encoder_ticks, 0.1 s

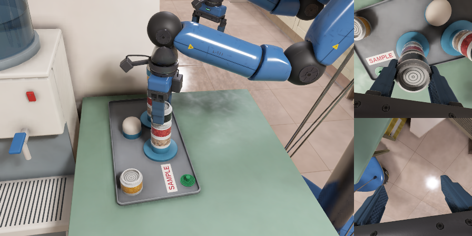R joints -13 16 93 2 -105 117, 535 -105 157, 7 5 -100, 97 -24 6, 94. L joints 19 17 90 0 -107 168, 513 361 141, 0 0 -100, 12 -99 0, 54. Torso joints 780. Base. Camera 285 931 625, 24 -74 -63, -93 -35 6
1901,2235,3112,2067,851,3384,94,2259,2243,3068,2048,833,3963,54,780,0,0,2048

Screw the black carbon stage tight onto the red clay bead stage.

1901,2235,3112,2067,851,3384,94,2260,2240,3068,2048,836,3962,44,780,0,0,2048
